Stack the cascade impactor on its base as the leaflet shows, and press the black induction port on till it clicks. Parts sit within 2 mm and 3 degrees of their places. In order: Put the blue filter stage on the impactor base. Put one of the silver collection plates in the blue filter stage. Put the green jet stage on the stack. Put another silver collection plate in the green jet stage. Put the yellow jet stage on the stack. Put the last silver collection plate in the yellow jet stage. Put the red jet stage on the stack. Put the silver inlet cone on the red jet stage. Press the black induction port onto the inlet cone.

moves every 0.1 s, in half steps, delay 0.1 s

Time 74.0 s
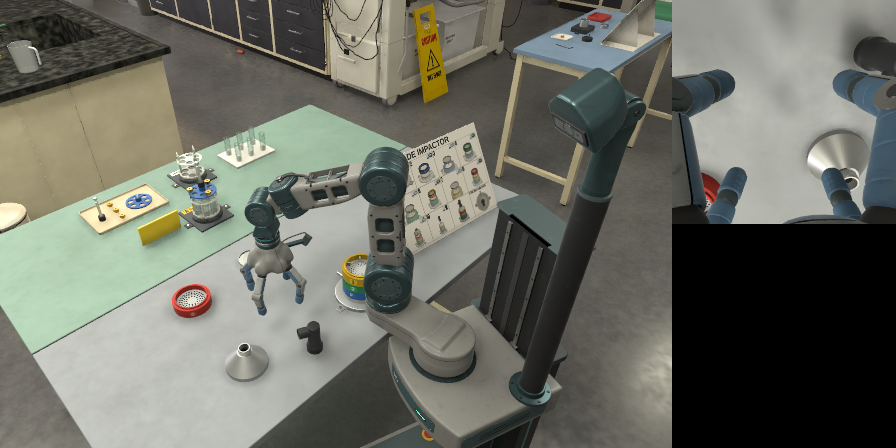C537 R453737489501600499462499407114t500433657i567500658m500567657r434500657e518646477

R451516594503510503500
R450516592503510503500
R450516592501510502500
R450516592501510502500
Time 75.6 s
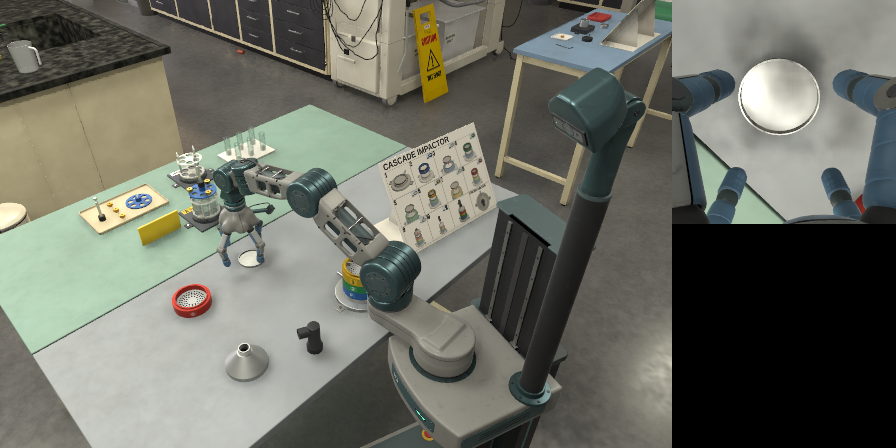C537 R423755551500600500443500418114t500433657i567500658m500567657r434500657e480677510

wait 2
R497498500
hold
R499500498
hold
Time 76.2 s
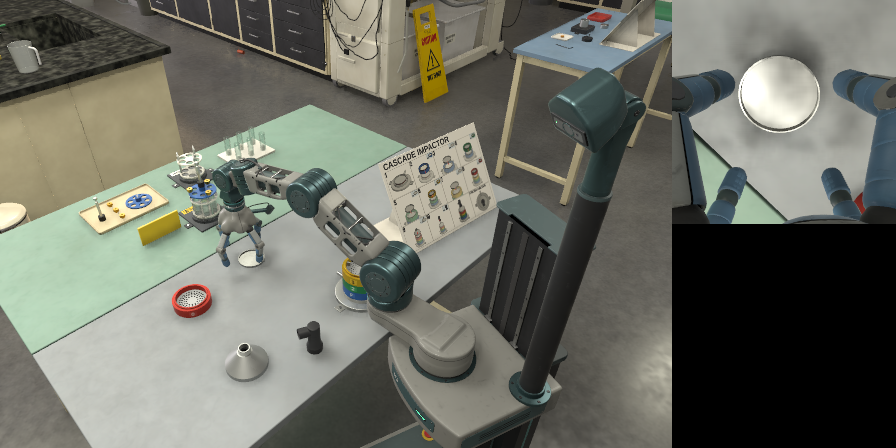C537 R422755550500600500443500418114t500433657i567500658m500567657r434500657e480677509

hold
R511500504
R522500508
R526498512
R525500511
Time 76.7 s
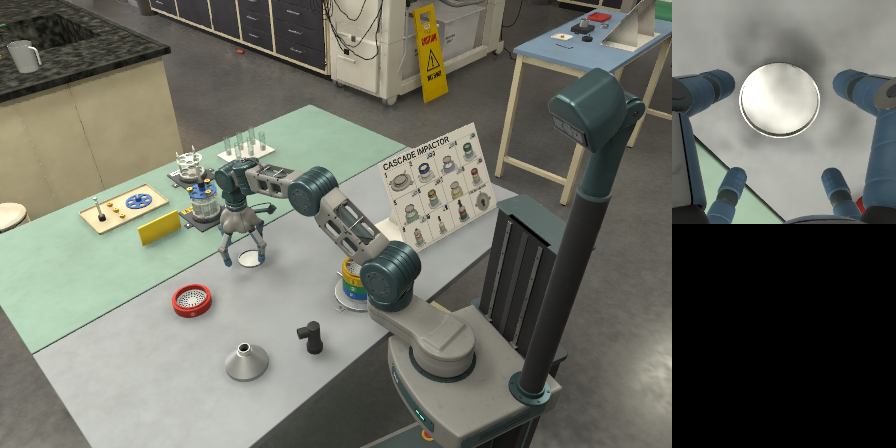C537 R424755551500600500443500418114t500433657i567500658m500567657r434500657e482675510

R515500506
hold
hold
hold
